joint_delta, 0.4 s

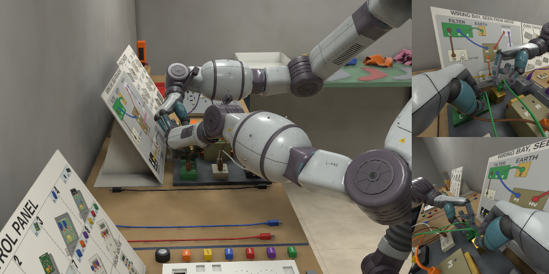R joints 39 34 -20 73 94 -81 -21, 664 -241 81, -44 54 -72, 77 64 2, 0, tips 23 45 153, 25 71 155, 9 56 79. L joints 45 22 -59 95 32 -46 63, 652 -161 57, -8 -59 -80, -99 17 -3, 0, tips 22 -44 152, 25 -70 155, 9 -56 78. Torso joints 560. Base. Camera 658 1147 582, -4 -94 -34, -100 5 0

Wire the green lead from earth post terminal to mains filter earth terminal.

R501501500504498500503500t500513496i502487496m500500500 L501500501501499499500501t501486496i502515494m500500500 T499 B500500500
